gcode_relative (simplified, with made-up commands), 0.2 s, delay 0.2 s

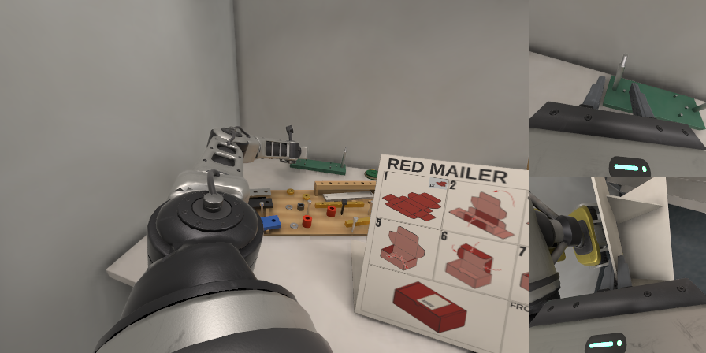R 242 -111 174, -46 35 -81, 87 0 -50, 3. L 427 835 75, 47 79 -39, 86 -51 0, 44. Base. Head 74 29. Camera 66 87 406, 25 84 -48, 96 -28 0

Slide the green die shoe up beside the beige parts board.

T1 G91 G1 X0.0 Y0.0 Z0.0 A0.0 B0.0 C0.0 S0.0
T2 G91 G1 X8.2 Y13.1 Z0.0
